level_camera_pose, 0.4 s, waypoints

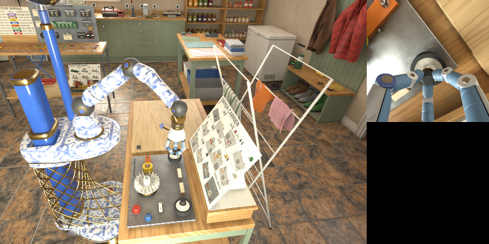R -14 762 867, -6 100 -1, 88 6 47, 15, tips 0 -16 145, 14 8 145, -12 7 145. Base. Camera 837, 2 56 83, 100 -4 0
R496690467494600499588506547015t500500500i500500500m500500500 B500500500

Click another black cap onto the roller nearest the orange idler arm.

R496693467494600499588506547011t500522487i472483478m528484478
